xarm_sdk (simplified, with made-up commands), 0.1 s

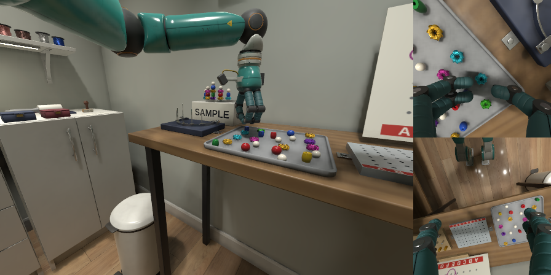R 370 41 1045, 0 0 -100, 0 100 0, 126, tips 0 -75 146, 12 74 147, -12 74 147. L 538 297 838, 1 0 -100, 58 81 0, 24, tips 0 21 129, 12 -20 130, -12 -20 130. Base. Camera 157 67 922, 67 68 -28, 71 -70 0
right.set_servo_cartesian([369.8, 41.5, 1045.0, 180.0, 0.0, 179.9])
right.set_gripper_position(850)
right.move_thumb(0.0, -74.9, 145.6)
right.move_index(11.5, 73.6, 146.7)
right.move_middle(-11.5, 73.6, 146.7)
left.set_servo_cartesian([538.3, 296.7, 838.3, 179.8, 0.3, 144.5])
left.set_gripper_position(161)
left.move_thumb(0.0, 21.1, 129.2)
left.move_index(11.5, -19.9, 130.0)
left.move_middle(-11.5, -19.9, 130.0)
base.move(0.0, 0.0, 0.0)

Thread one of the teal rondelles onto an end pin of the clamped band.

right.set_servo_cartesian([369.8, 41.4, 1045.0, 179.9, 0.0, 179.9])
left.set_servo_cartesian([538.8, 296.7, 837.3, 179.8, 0.3, 144.9])
left.set_gripper_position(164)
left.move_thumb(0.0, 20.6, 129.2)
left.move_index(11.5, -20.2, 130.1)
left.move_middle(-11.5, -20.2, 130.1)
